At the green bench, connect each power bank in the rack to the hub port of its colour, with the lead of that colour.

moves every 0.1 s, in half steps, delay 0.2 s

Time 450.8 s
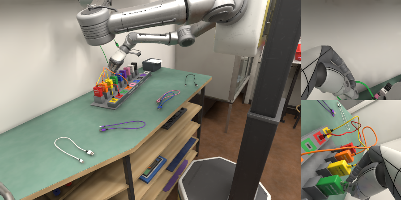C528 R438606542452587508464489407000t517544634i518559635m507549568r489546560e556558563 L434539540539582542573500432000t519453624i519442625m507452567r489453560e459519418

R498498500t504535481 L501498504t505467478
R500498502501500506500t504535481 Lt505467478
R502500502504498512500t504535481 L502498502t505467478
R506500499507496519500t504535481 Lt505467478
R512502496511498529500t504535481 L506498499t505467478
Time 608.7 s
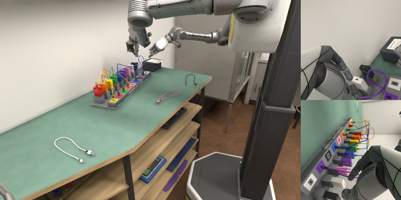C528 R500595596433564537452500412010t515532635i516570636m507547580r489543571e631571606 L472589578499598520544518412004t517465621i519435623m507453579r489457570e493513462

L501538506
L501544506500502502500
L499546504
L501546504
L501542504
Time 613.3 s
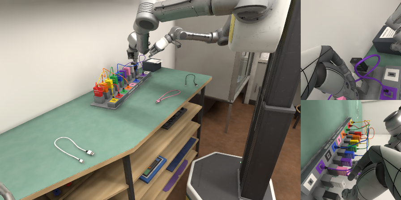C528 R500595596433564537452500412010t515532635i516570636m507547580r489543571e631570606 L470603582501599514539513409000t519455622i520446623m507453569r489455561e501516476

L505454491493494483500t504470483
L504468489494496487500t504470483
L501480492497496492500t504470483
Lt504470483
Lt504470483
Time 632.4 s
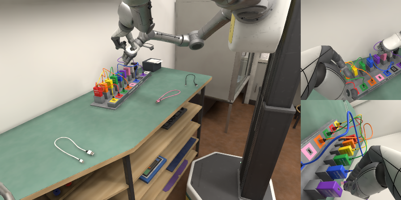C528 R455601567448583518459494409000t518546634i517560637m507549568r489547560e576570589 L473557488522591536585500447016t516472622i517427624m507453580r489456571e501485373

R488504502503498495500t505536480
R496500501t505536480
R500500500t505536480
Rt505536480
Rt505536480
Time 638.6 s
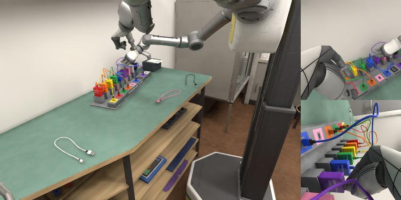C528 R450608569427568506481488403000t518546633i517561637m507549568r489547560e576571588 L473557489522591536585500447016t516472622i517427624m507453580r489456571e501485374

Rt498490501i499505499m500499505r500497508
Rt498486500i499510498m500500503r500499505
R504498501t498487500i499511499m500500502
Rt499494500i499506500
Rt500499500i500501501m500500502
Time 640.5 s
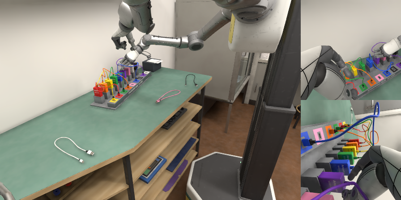C528 R450608569428568508480490403011t515531634i517570635m507547580r489544571e577572588 L473557489522591536585500447016t516472622i517427624m507453580r489456571e501485374

R532460485
R538448482
R541436481
R543428481500504502500
R543426481502510502500e521508505
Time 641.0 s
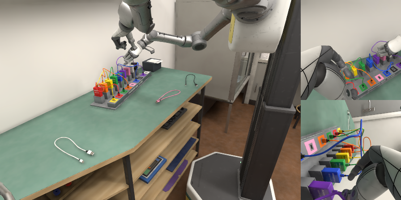C528 R458597566427568508480490403011t515531634i517570635m507547580r489544571e583573591 L473557489522591536585500447016t516472622i517427624m507453580r489456571e501485374

R541434479506516501500e517516491
R537440480510524500500e509520482
R534446482512528502500e502524473
R530452485511526502500e495524470
R525464490508522501500e492516475
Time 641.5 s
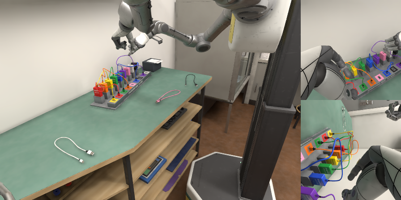C528 R469579561429567523466495406011t515531634i517570635m507547580r489544571e590576592 L473557489522591536585500447016t516472622i517427624m507453580r489456571e501485374

R517476493506516501500
hold
hold
R502498500
hold
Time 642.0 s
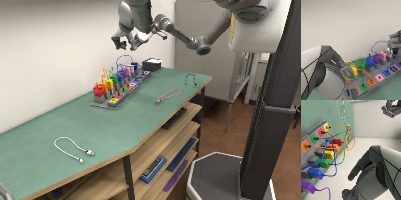C528 R473572559433564536452500412011t515531634i517570635m507547580r489544571e589580586 L473557489522591536585500447016t516472622i517427624m507453580r489456571e501485374

R504498501 Lt500498500i500502500
R508498511 L511504504498502500500t501495500i501505500
R514498524500502500500 L520512509498504502500
R523498543500504500500 L531522515497506505500t501495500i501505500
R530498562500504500500 L542532520495508507500t501494499i501506498m500500499r500500499
R539500577500504500500 L553542528493510507500t500499500i500501500m500500501r500501500
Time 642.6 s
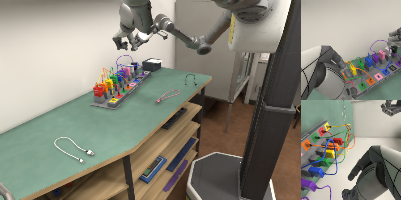C528 R474572562433565537452500412011t515531634i517570635m507547580r489544571e591580588 L475559490522591535584500446010t517468622i518430624m507453580r489456571e500486375

R543498588500506502500e555488538 L564552532491512508500t500500501i499500500m500500501r500500501
R545498592500508500500e556488533 L570558533489514510500t500501501i499499501m500500501r500500501
R545498590500508500500e556482535 L573560535489516510500
R545498590500506500500e556478535 L573560535491516510500
R545498590500506500500 L575560534491514510500
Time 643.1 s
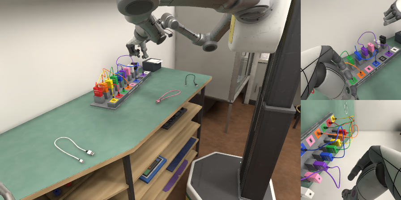C528 R485572583435564540447500415011t515531634i517570635m507547580r489544571e605577598 L489572497518595526578502437006t517465623i518433624m507453580r489457572e494497383

R545498590500506500500 L575560534489514510500e476554577
R545498588502506500500 L572560533490516512500e481552582
R539498579502506500500 L572562533490516512500
R533496564500506500500 L574560532489514510500
R524496545 L572560533491514510500
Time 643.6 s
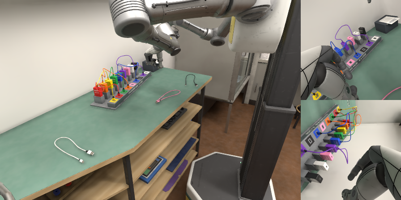C528 R496572606437564543443500418011t515531634i517570635m507547580r489544571e622570607 L507587505512598515569503427006t517465623i518433624m507453580r489457572e488512402

R517498528500502500500 L570560531491514510500e504556586
R508498511 L565562528491514510500e510552584
L556564523491512508500e516554570
L545566517495510505500e519552552
L533564513497506505500
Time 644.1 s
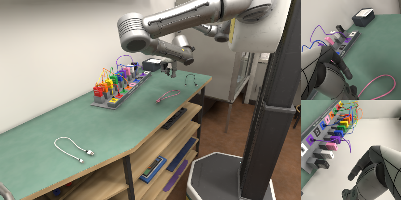C528 R503572620438564545441500420011t515531634i517570635m507547580r489544571e629565610 L526604514504600505558502418006t517465623i518433624m507453580r489457572e488529425

L521558507498504502500
L512546500
L506532497500502500500
L500522498
L500510498
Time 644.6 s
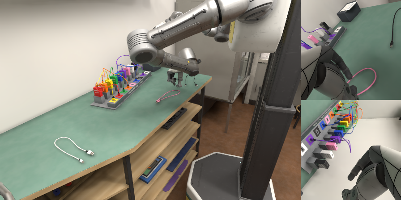C528 R503572620438564545440500420011t515531634i517570635m507547580r489544571e629565610 L536623518500600500552500414006t517465623i518433624m507453580r489457572e493543434

Le499496504
hold
hold
hold
hold
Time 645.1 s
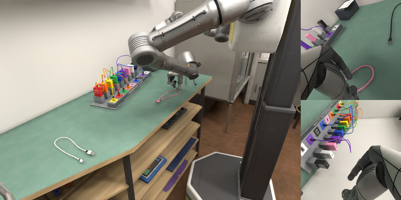C528 R503572620438564545440500420011t515531634i517570635m507547580r489544571e629566610 L535626518500600500551500414006t517465623i518433624m507453580r489457572e494544434

L499498496
R501496496
L499498496
hold
R501498496
hold
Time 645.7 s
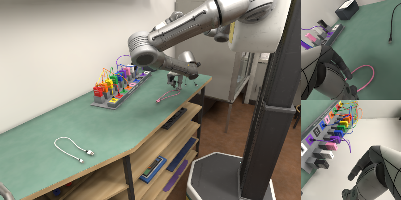C528 R502572620438564545440500420011t515531634i517570635m507547580r489544571e629565610 L535626518500600500551500414006t517465623i518433624m507453580r489457572e494544434

L500504500
L500514500500502500500
L500524500500504500500
L500534500500504500500
L500534500e508516501
L500528498502502500500e508514501
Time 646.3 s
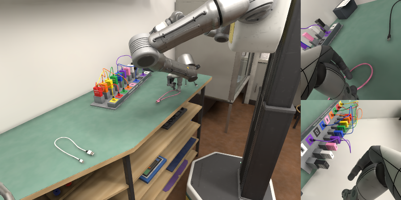C528 R502572620438564545440500420011t515531634i517570635m507547580r489544571e629566610 L535630518500600500550500413006t517465623i518433624m507453580r489457572e494546433

L502522498
L502514498
L500508498
hold
hold
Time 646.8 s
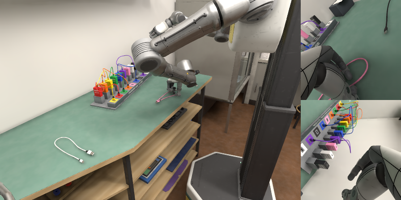C528 R502572620438564545440500420011t515531634i517570635m507547580r489544571e629566610 L535637519500600500548500413006t517465623i518433624m507453580r489457572e497550433

hold
Lt501496500i501503501
Lt501494500i501505501
Li500505500
Lt501494500i500505500
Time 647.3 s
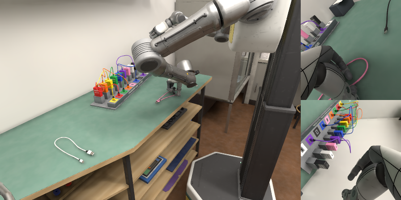C528 R502572620438564545440500420011t515531634i517570635m507547580r489544571e629566610 L535637519500600501549500413003t517463623i519434624m507453580r489457572e497550433

Lt501494500i500505500
Lt501494500i501505500
L501496496t501494500i501505500
L501488496t501495500i501505500
L502474498i501505499
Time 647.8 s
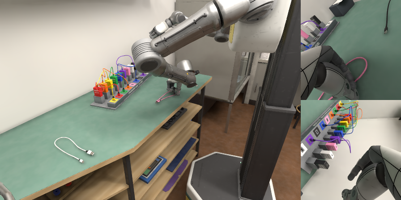C528 R502572620438564545440500420011t515531634i517570635m507547580r489544571e629566610 L535637519500600500549500413000t519455623i519441624m507453580r489457572e497550433

L502460498i501506498e487472508
L502452498t502486493i502513492m500500498r500500498e484462511
L502452498t503475486i504523484m500500496r500500497e485464507
L502456498t505466478i507530475r500500497e488470504
L502468498t505466478m500500497r500500497e492480503
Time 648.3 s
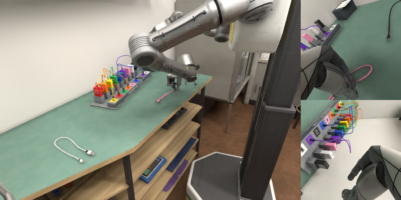C528 R502572620438564545440500420011t515531634i517570635m507547580r489544571e629566610 L535628519500600500549500413000t519453624i520443625m507453579r489457571e494545434

L500482498t505466477m500500497r500500497e496490503
Lt505467477m500500497r500500497
Lt505467477m500500497r500500497
Lt505466478m500500497r500499497
Lt505466478m500500497r500499497
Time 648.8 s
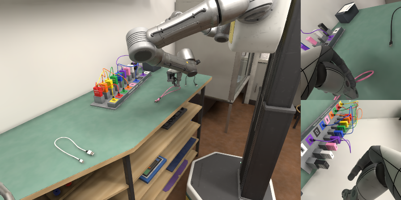C528 R502572620438564545440500420011t515531634i517570635m507547580r489544571e629566610 L535622519500600500549500413000t519453624i520443625m507453574r489457566e492540434

Lt505466478m500500497r500499497
L502498498t505467478m500500497r500499498
L500492500t505467478m500499498r500499498
L499486504502498500500t505467478m500499498r500499499
L495476509504498497500t505466478m500499499r500499499
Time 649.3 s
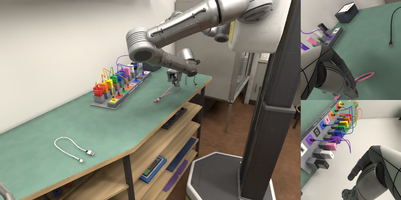C528 R502572620438564545440500420011t515531634i517570635m507547580r489544571e629566610 L535622519500600500549500413000t519453624i520443625m507453570r489455561e492540434

L492468511503498495500t505466478
L487456518505496493500t505467478
L485448523507494491500t505467478e489466498
L482438527509492490500t505467478e488458500
L479428534510492488500t505466478e488456500
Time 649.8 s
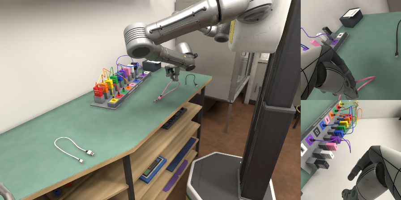C528 R502572620438564545440500420011t515531634i517570635m507547580r489544571e629566610 L532614523505600504551501414000t519453624i520443625m507452568r489454560e491536433

L477420542510492488500t505466478e487448504
L475414547510492488500t505467478e487442508
L474412549510494488500t505467478e492444513
L474414551509494490500t505466478e492442515
L474416553509494492500t505466478e496440523
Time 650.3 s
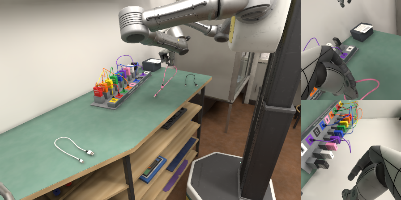C528 R502572620438564545440500420011t515531634i517570635m507547580r489544571e629565610 L526593535515598513558502418000t519453624i520443625m507452568r489454560e487523435

L475416555507494493500t505467478
L473416559507494493500t505467478
L473420559505496495500t505467478
L473420559505496495500t505466478
L473420559505496495500t505466478e510442535
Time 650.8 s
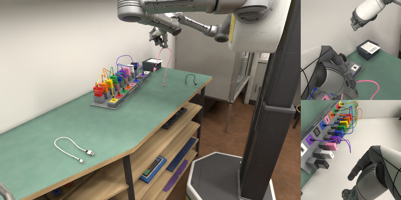C528 R502572620438564546440500420011t515531634i517570635m507547580r489544571e629566610 L519570552522595520562502422000t519453624i520443625m507452568r489454560e486506441

L469424558507496495500t505467478e511444533
L462430555507496495500t505467478e513454532
L454440550507494493500t505467478e510472527
L445448548507494493500t505466478e510480527
L436458545507494493500t505466478
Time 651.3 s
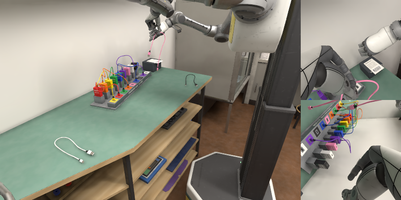C528 R503572620438564546440500420011t515531634i517570635m507547580r489544571e629566610 L510550569527593525565502424000t519453624i520443625m507452568r489454560e489491450

L432466544509494492500t505467478
L422476541509494492500t505467478
L415486536509492492500t505467478
R496498490 L414492530509492492500t505466478e511512533
R489500482 L417498528509494492500t505466478e514516536
